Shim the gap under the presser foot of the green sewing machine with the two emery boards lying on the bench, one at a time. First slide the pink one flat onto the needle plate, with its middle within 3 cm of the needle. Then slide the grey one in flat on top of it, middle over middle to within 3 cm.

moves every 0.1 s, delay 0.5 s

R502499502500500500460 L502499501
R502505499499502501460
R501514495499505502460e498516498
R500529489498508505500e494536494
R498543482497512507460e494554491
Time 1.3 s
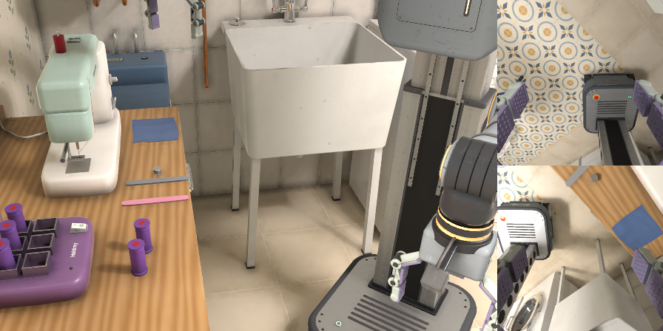C530 R460577520500600500418500557106e492536593 L563631377500600500418500557106e610586443

R498553476495514509460e497569485
R499558472494515510460 L501499500
R500559470493516511467
R501560470492516511500
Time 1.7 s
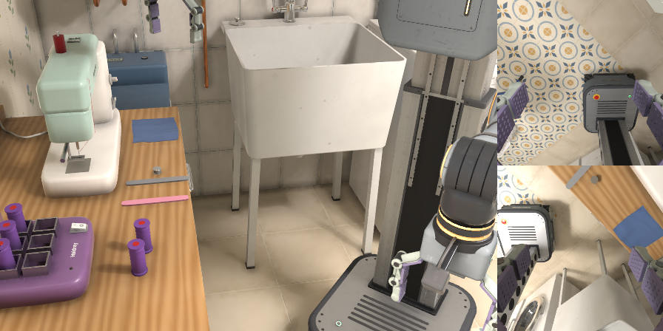C530 R460580519499600499419500559096e492538593 L564631377500600500418500557106e610586443

R502560470492517511500
R503560471492518511500
R504559473492519511500
R505557475492520511500
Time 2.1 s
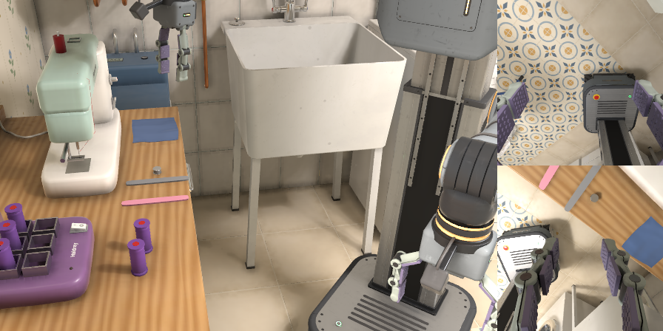C530 R459596511490599496429496570039e490556589 L563631377500600500418500557106e610586443

R505555478492520511500
R506554480493520511500
R507553480494520512500
R509553480494519512500
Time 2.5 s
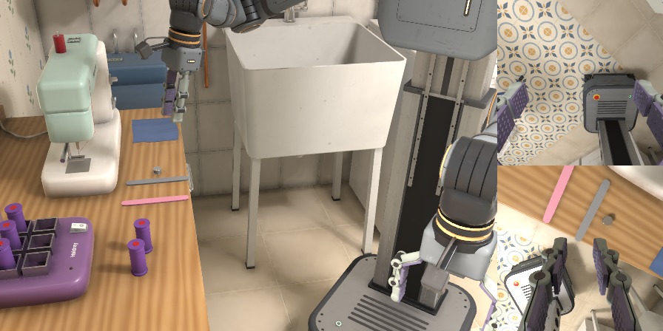C530 R458616502478597490444495583029e496581582 L563631377500600500418500557106e610586443

R510547481495517511500
R510538483496513510500
R508524488497508507500
R506513493
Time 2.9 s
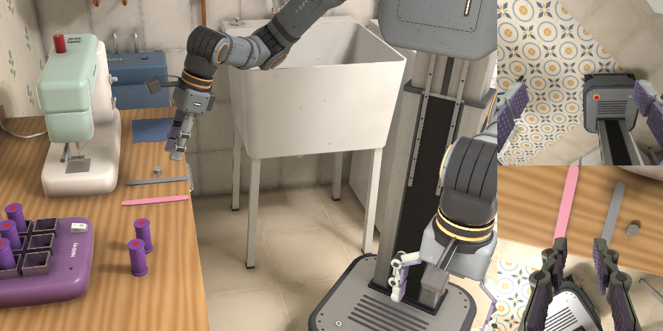C530 R459634494465593489464498593029e511601573 L563631377500600500418500557106e610586443

hold
hold
hold
hold
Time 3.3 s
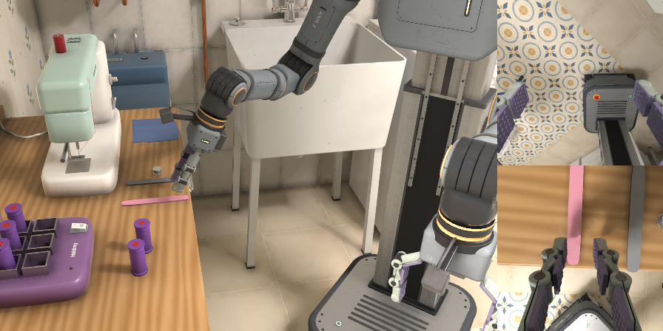C530 R462648488453588492481499598029e529614562 L564631377500600500418500557106e610586443

hold
hold
hold
R501498501
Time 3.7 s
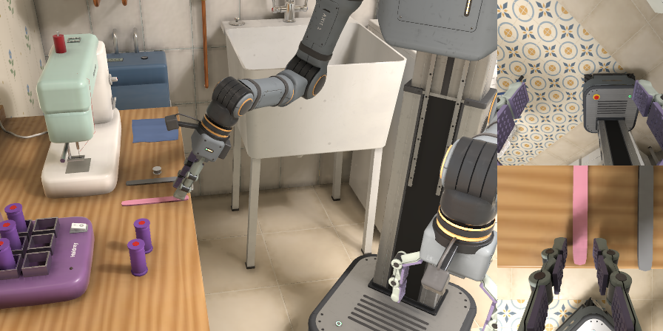C530 R463651487451587492483500599029e534615560 L563631377500600500418500557106e610586443

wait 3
R500499501
R499500501
R497502501
R496503501500499501500
R497504501
R498505501
R499506501500499500500 L501499501
R500506500
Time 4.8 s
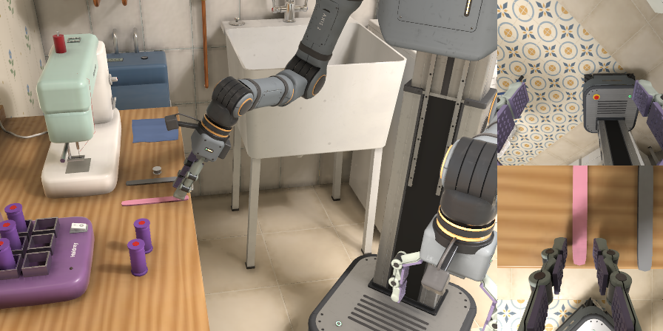C530 R463651487451587492483500599029e533615560 L564631377500600500418500557106e610586443

R500506500
R501505500
R501499501
hold
